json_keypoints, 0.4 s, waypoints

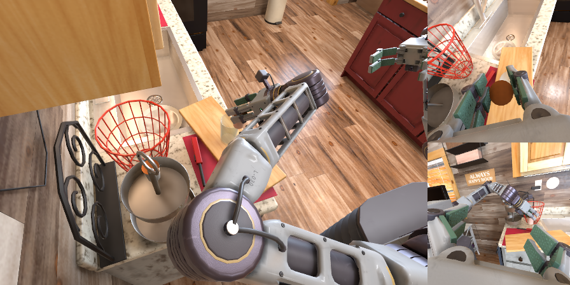R 463 -58 371, -28 96 -7, 89 23 -41, 112. L 570 333 222, 57 43 -71, 60 -80 0, 42. Camera 123 588 742, 55 -22 -81, -33 -94 4
{"right": {"points": [495.9, -172.5, 379.6, 404.3, -72.4, 397.9, 521.1, -42.7, 344.3]}, "left": {"points": [502.0, 281.4, 307.0, 588.5, 308.1, 222.4, 551.3, 357.3, 222.4]}}

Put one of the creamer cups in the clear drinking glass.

{"right": {"points": [495.7, -173.3, 379.5, 404.1, -73.2, 397.8, 521.0, -43.4, 344.4]}, "left": {"points": [522.1, 260.5, 299.8, 606.9, 291.2, 215.6, 570.8, 336.5, 215.6]}}
